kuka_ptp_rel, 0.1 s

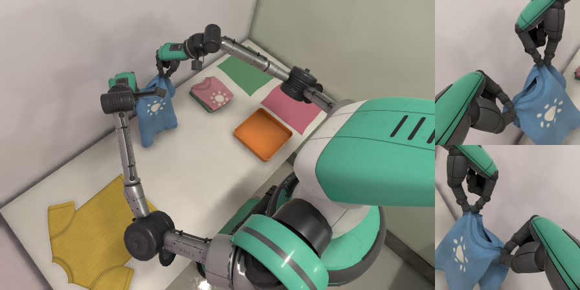R joints 74 22 -49 78 58 -64 10, 651 -14 317, 16 21 -97, 81 54 25, 0, tips 14 39 125, 17 52 126, 6 45 63, -10 43 56, -22 42 51. L joints 65 28 -36 84 57 -69 4, 647 105 315, 17 -20 -97, -84 49 -25, 0, tips 16 -39 123, 17 -53 124, 7 -45 63, -10 -43 56, -22 -41 51. Torso joints 276. Base. Camera 140 344 992, 26 -39 -88, -71 -69 10

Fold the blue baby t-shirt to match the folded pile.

R: PTP_REL {A1 -1.50, A2 1.01, A3 -0.14, A4 2.39, A5 -0.88, A6 0.42, A7 1.16}
R: GRIP(0.4)
L: PTP_REL {A1 -2.00, A2 1.19, A3 0.22, A4 2.55, A5 -0.43, A6 0.65, A7 0.90}
